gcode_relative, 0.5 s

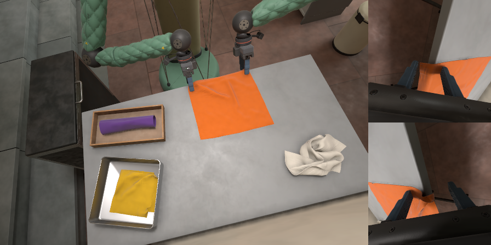R 521 -56 -8, 53 1 -85, -85 -1 -53, 75. L 514 210 -1, 54 1 -84, 84 0 54, 48. Base. Camera 1028 -109 830, -36 -2 -93, 21 97 -10

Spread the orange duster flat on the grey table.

T1 G91 G1 X0.1 Y-18.0 Z-0.1 A0.0 B0.0 C0.0 S74.6
T2 G91 G1 X0.0 Y0.0 Z0.0 A0.0 B0.0 C0.0 S47.8
